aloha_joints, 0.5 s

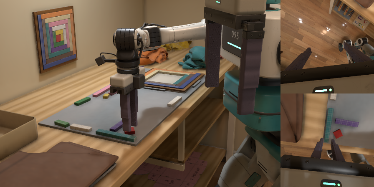R joints 84 7 -77 79 -98 101 108, 474 13 60, -1 0 -100, -61 -79 1, 30. L joints -4 125 21 89 126 -104 11, 369 450 301, 0 0 -100, 0 -100 0, 128. Torso joints 271. Base. Camera 620 998 507, -17 -93 -33, -98 19 -2
[-0.078, 2.184, 0.372, 1.549, 2.195, -1.809, 0.198, 1.00, 1.462, 0.116, -1.344, 1.372, -1.716, 1.763, 1.892, 0.23, 0.271, 0.000, 0.000, 0.000]

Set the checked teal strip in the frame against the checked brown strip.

[-0.077, 2.183, 0.372, 1.549, 2.196, -1.809, 0.199, 1.00, 1.417, 0.116, -1.377, 1.361, -1.755, 1.710, 1.877, 0.23, 0.271, 0.000, 0.000, 0.000]
